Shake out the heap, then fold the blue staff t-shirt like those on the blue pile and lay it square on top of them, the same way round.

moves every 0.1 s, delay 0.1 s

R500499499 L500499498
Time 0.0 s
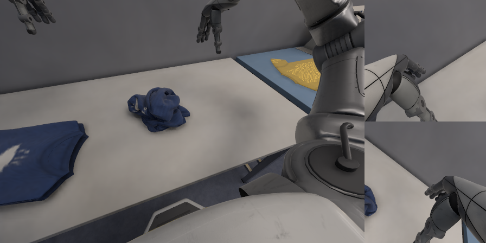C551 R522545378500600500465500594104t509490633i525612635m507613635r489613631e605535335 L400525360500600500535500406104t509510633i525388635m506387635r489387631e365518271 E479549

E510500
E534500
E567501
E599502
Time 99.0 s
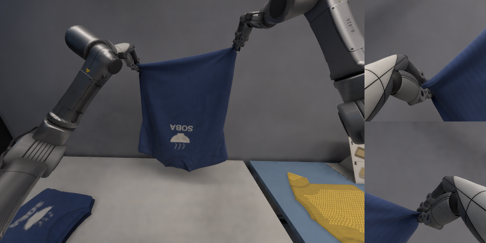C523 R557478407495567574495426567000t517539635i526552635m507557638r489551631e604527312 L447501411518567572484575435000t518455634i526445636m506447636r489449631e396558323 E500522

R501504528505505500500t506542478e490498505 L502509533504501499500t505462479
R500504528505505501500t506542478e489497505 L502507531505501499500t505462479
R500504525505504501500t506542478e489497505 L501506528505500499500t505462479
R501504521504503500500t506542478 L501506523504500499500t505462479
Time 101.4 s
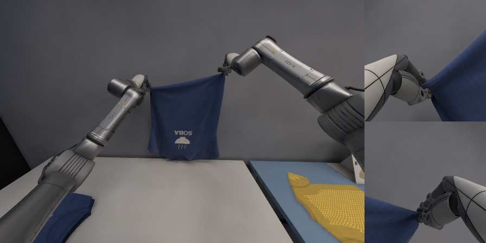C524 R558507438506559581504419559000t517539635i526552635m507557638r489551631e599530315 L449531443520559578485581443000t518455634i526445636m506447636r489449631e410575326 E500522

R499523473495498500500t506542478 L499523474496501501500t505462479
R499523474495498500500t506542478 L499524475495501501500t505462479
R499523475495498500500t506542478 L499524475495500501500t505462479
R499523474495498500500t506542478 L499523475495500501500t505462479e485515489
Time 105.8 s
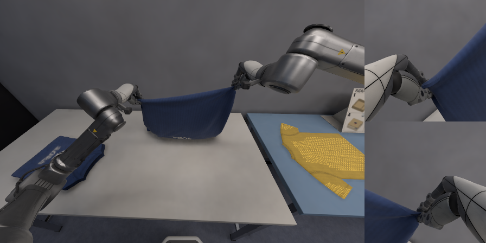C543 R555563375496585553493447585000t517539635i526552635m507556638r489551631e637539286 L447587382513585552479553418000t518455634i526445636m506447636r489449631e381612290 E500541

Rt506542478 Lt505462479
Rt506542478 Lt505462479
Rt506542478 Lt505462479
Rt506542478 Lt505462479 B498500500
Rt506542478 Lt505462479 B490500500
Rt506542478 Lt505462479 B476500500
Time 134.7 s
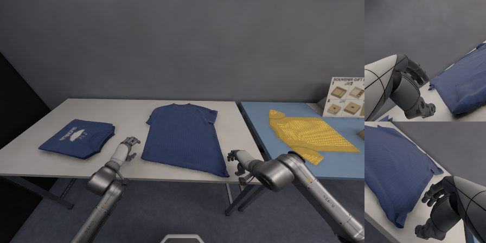C543 R562649329498599515487485598053t513516634i525585635m506585635r489586632e626623236 L434648356519570569482572433053t513483634i525415635m506415635r489414631e396644222 E500542

R506483513497501500500 L503485503486502504500
R506483512497501500500 L504485503486502505500
R506483512498501499500 L504484503485502505500
R506483512498501499500 L504484504485502505500e468470544
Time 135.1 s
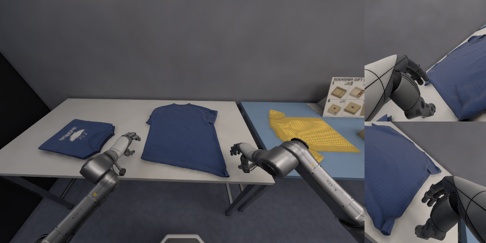C543 R566642334498599510489490599053t513516634i525585635m506585635r489586632e629619245 L434643357514584552475554419053t513483634i525415635m506415635r489414631e381635235 E500542

R507483513497501500500 L504485504485502504500e473470545
R507483512497501500500 L504485504485502504500
R506483512498501500500 L504485504485502505500
R506483512498501499500e499492520 L504484504486502505500
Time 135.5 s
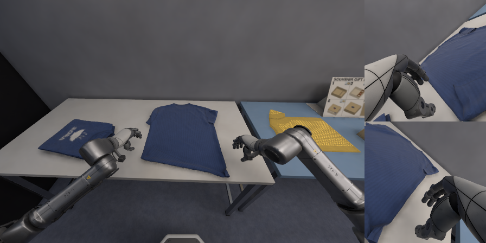C543 R569635339499600506490494599053t513516634i525585635m506585635r489586632e631615253 L436637358510594532470533411053t513483634i525415635m506415635r489414631e370623253 E500542

R507483512497501499500e499493520 L504484503485502504500
R506483512497501500500 L504485503485502504500
R506483513498501500500 L504485504485502505500
R505486510498501500500 L503487503488502504500
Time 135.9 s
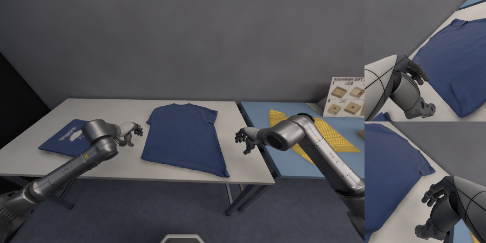C543 R571628345499600502492498600053t513516634i525585635m506585635r489586632e631611261 L437632359503599511466512407053t513483634i525415635m506415635r489414631e367612270 E500542

R503492504
L500497499
hold
R500499499
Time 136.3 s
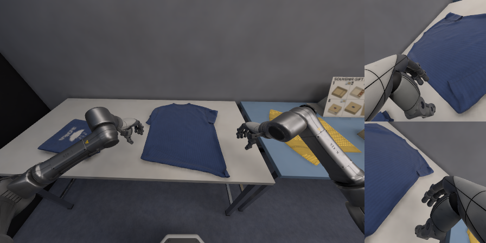C543 R573625347499600500493500600053t513516634i525585635m506585635r489586632e631609265 L438629359500600500464500407053t513483634i525415635m506415635r489414631e367607278 E500542

hold
hold
R500500500 L500500501
R501500500
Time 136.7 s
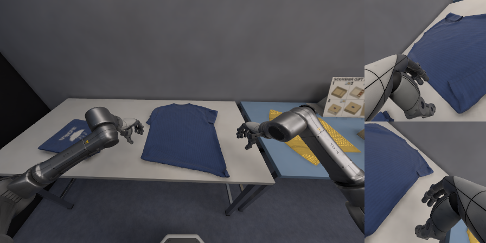C543 R573625347499600500493500600053t513516634i525585635m506585635r489586632e631609265 L438629359500600500464500407053t513483634i525415635m506415635r489414631e367607278 E500542

hold
hold
hold
L501503500501507498500t500497500i500503500m500503500r500503500
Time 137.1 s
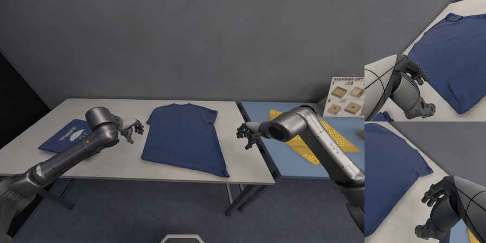C543 R573625348499600500493500600053t513516634i525585635m506585635r489586632e631609265 L438629359500600500464500407053t513483634i525415635m506415635r489414631e367607278 E500542

L502507501503513496500t501495500i500505500m500505500r500505500
L501509501504515496500i500505500r500505500
R499499499 L501510501504515496500t501496500i500505500m500505500r500505500
L502509501503516495500t500497500i500504500m500504500r500504500
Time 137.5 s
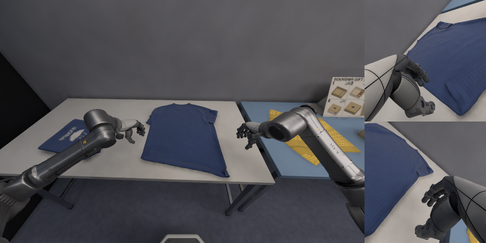C543 R573625348499600500493500600053t513516634i525585635m506585635r489586632e631609265 L439632360504600504449506414044t514479634i525420635m506419635r489419631e365606275 E500542

L502509501503516495500t500497500i500503500
L502509501504516495500t500499500m500501500
L502509501504515495500t501489498i500507499m500503499
L501509502503515495500t500499500i500501500m500501500
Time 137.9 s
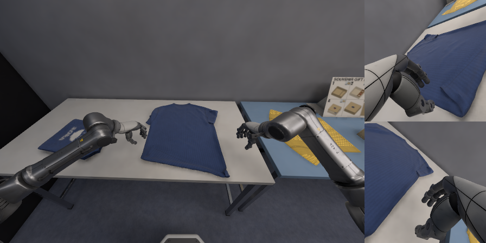C543 R573625348499600500493500600053t513516634i525585635m506585635r489586632e631609265 L440636361512599507431513429037t514476634i525423635m506423635r489422631e363604273 E500542

L501509502503515496500t500495500i500503500m500502500
L501509502503516496500t499504502i500497501m500499501
L502509501503516495500t499503501
L502508502504515495500
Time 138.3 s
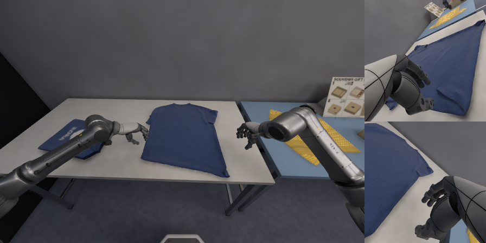C543 R573625348499600500493500600053t513516634i525585635m506585635r489586632e631609265 L441640363520598507417521448032t515473634i525425636m506424635r489422631e362602274 E500542

L502508502504515496500i500499500
L502509502503515496500
L502509502503516496500
L502508502503516495500
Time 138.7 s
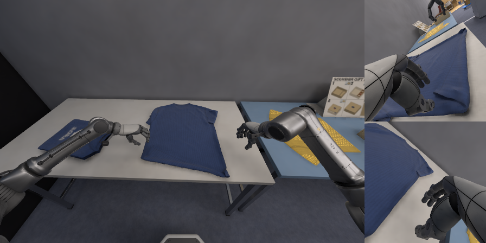C543 R573625348499600500493500600053t513516634i525585635m506585635r489586632e631609265 L443644364527596507410528465036t514476634i525424636m506423635r489422631e364602277 E500542

L502508502503515496500
L501504501502509498500
hold
L500499498500500500500
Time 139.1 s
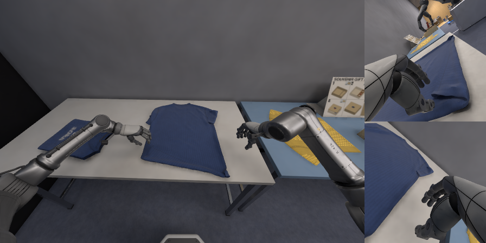C543 R573625347499600500493500600053t513516634i525585635m506585635r489586632e631609265 L444647364534594505407534485036t514476634i525424636m506423635r489422631e368605281 E500542

hold
L500500499500501500500
L502503501500505498500
L505505503500510495500
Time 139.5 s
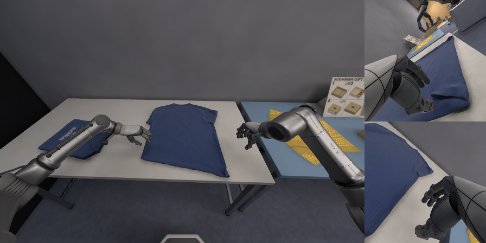C543 R573625348499600500493500600053t513516634i525585635m506585635r489586632e631609265 L444647365534594505407534487036t514476634i525424636m506423635r489422631e368605282 E500542

L507506504499513494500
L507506504499513494500
L507506503500513494500
L507506503500513494500
